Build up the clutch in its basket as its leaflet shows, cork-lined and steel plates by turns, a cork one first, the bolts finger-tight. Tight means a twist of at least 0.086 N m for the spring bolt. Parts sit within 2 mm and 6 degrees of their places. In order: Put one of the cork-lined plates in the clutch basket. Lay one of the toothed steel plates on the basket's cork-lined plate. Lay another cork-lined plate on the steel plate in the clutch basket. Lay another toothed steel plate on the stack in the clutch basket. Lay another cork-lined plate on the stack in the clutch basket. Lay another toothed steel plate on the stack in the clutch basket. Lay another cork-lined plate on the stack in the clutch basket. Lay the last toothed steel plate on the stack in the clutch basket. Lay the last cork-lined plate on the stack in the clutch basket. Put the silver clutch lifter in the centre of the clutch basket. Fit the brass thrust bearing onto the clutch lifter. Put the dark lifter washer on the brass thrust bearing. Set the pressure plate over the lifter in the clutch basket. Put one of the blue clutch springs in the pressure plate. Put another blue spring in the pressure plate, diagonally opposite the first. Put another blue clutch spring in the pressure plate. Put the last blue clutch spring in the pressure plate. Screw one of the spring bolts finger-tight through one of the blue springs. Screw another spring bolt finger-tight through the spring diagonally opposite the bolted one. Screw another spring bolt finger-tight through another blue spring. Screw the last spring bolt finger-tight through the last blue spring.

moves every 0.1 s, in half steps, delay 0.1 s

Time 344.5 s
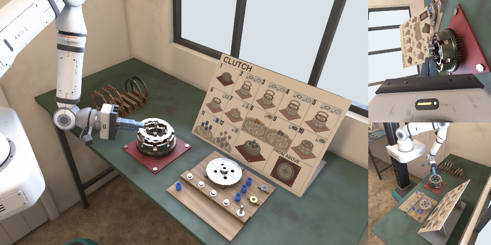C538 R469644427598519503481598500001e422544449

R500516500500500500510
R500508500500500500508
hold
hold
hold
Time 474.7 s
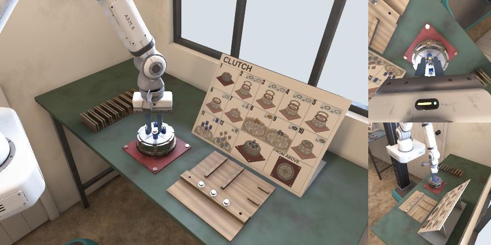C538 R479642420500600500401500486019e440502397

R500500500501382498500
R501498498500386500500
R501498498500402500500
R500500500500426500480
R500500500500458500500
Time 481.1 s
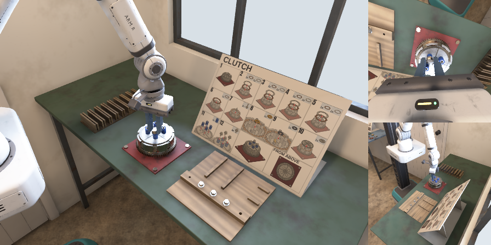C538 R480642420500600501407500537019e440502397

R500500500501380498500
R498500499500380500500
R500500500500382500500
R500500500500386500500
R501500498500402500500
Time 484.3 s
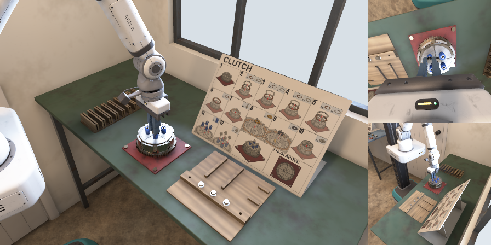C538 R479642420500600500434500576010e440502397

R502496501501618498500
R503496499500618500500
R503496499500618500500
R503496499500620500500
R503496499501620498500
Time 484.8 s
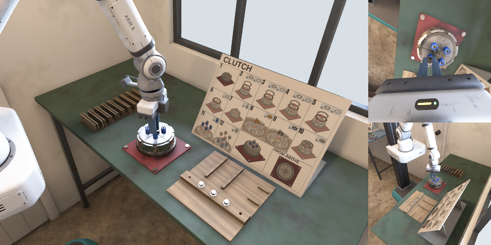C538 R479642420500600500542500591010e440502397

R503496499501618498500
R503496499500618500500
R503496499500618500500
R501496498498620499500
R501496498498620499500
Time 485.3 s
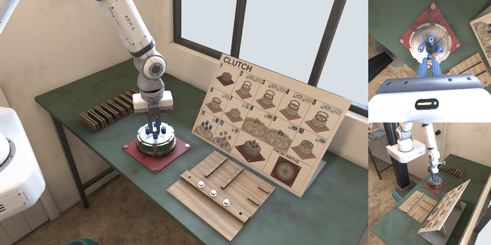C538 R479642420500600501600500510010e440502397

R501496498500616500500
R501496498500598500500
R501496498500574500510
R501496498500542500509
hold
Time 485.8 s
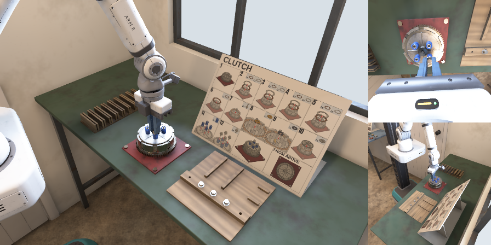C538 R479642420500600501573500432010e440502397

hold
hold
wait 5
R498502499
hold
hold
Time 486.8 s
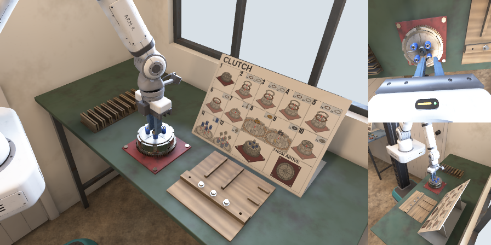C538 R480642420500600501572500430019e440502397

hold
R500500500500454500500
R500500500500408500500
R500500500500384500500
R500498500500382500500
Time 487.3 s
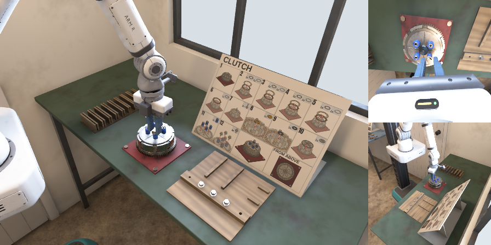C538 R479642420500600500589500455019e440502397

R500498500500382500500
R500498500500382500500
R500500500500382500500
R500500500500380500500
R500500500500380500500
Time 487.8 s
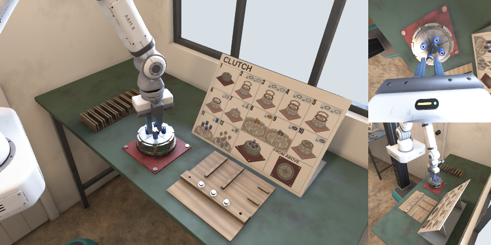C538 R479642420501600500584500554019e440502397

R500500500500382500500
R500500500500382500500
R498500499500382500500
R498500499500382500500
R500498500500382500500
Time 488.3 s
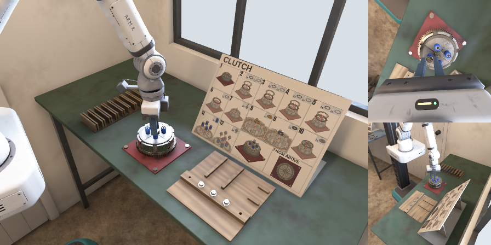C538 R480642420501600500506500600019e440502397

R500498500500380500500
R500500500500380500500
R500500500500382500500
R500500500500382500500
R500500500500382500500
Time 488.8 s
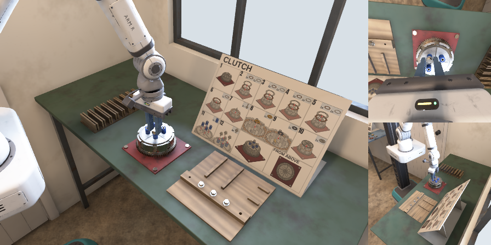C538 R479642420501600500412501547019e440502397

R500500500500380500500
R500500500500380500500
R500500500500382500500
R501500498500382500500
R500498500500384500500
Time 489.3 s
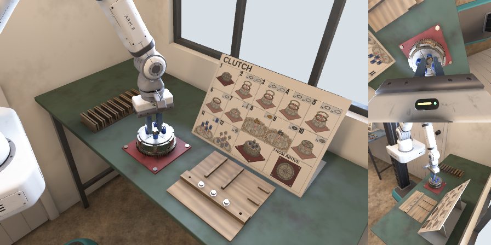C538 R479642420500600500410501456019e440502397

R500498500500402500500
R500498500500426500480
R500500500500458500500
hold
hold
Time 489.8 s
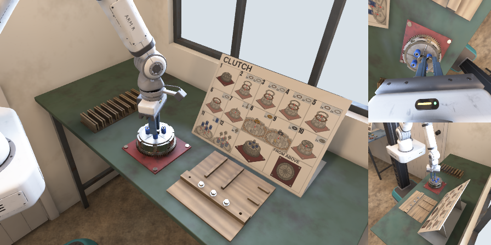C538 R480642420500600500474500403012e440502397

hold
hold
hold
R500500500500546500500
R500500500500592500500
R500500500500616500500
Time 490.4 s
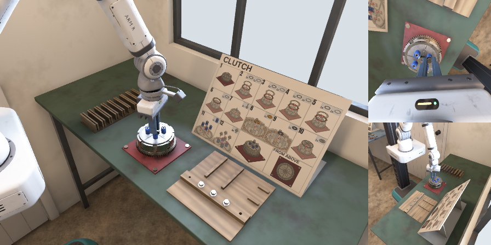C538 R479642420500600500456500410010e440502397

R500500500500618500500
R500500500500618500500
R500500500500618500500
R500500500500618500500
R500500500500620500500
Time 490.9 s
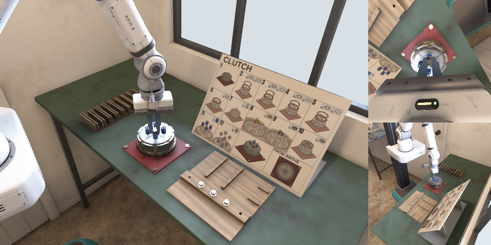C538 R479642419500600500400500492010e440502397

R500500500500620500500
R502500501498618499500
R502500501498618499500
R502500501500618500500
R502500501501620498500
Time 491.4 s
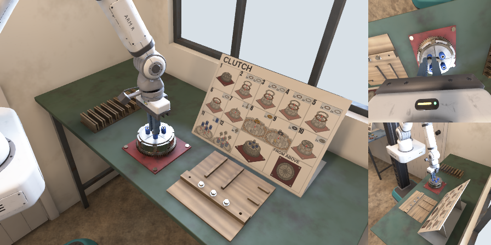C538 R479642420500600500443500582010e440502397

R502500501501620498500
R502500501500618500500
R503500499500618500500
R503500499500618500500
R503500499500620500500
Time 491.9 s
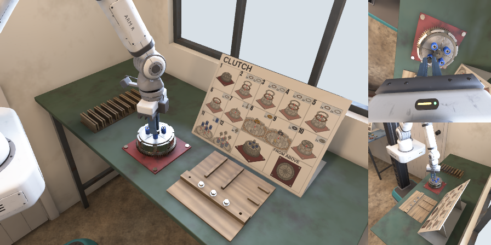C538 R479642420500600500542500591010e440502397

R501500498500620500500
R501500498500620500500
R501500498500618500500
R501500498500618500500
R501500498500618500500
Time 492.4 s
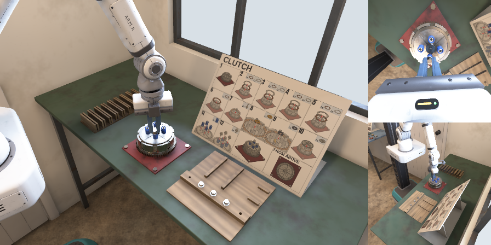C538 R479642420500600500600500510010e440502397

R501500498500616500500
R501500498500598500500
R501500498500574500510
R501500498500542500509
R499500497500518500500
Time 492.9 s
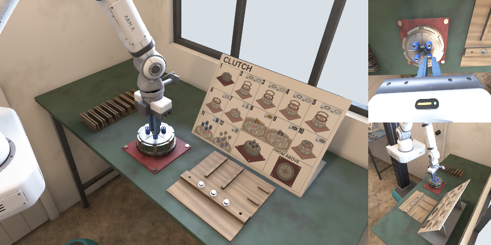C538 R479642420501600501574500433010e440502397

hold
hold
hold
R500500500
hold
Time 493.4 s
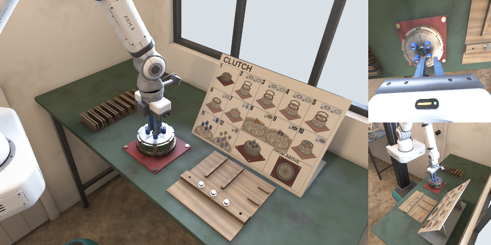C538 R479642419501600501571500430019e440502397

hold
hold
R500500500500454500500
R500500500500406500500
R500500500500382500500
R500500500500382500500
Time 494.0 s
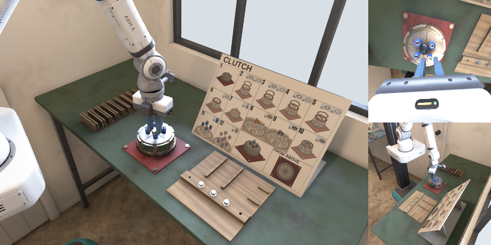C538 R479643420501600501593500464019e440502397

R500500500500382500500
R500500500500382500500
R500498500500382500500
R498498499500380500500
R500500500500380500500
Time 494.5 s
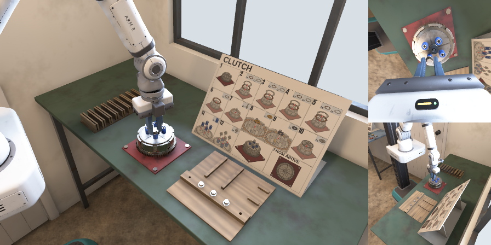C538 R480642420501600500578499562019e440502397

R500500500500382500500
R500500500500382500500
R498500499500382500500
R500500500500382500500
R500500500500382500500
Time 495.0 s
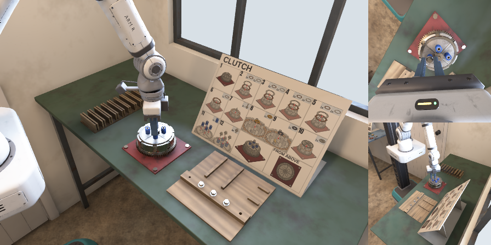C538 R479643420501600500496500600019e440502397

R500500500500380500500
R498500499500380500500
R500498500500382500500
R500498500500382500500
R500500500500382500500
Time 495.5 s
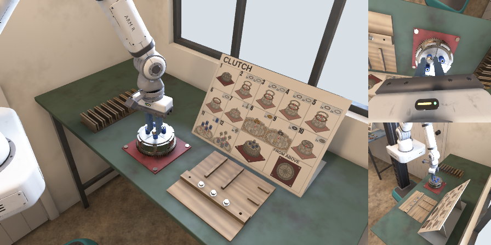C538 R479642420500600500407500537019e440502397

R500500500500382500500
R500500500500382500500
R500500500500380500500
R500500500500380500500
R500500500500384500500
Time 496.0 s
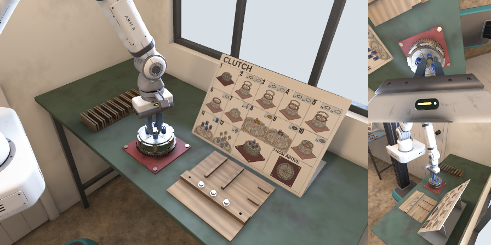C538 R479643420500600500421500438019e440502397

R500500500502402501500
R498500499502426501480
R501498498500458500500
hold
hold
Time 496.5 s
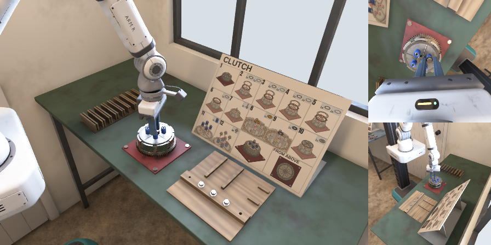C538 R479643420500600500474500403017e440502397

hold
hold
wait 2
R498500499500544500500
R498500499500588500500
R500500500500612500500
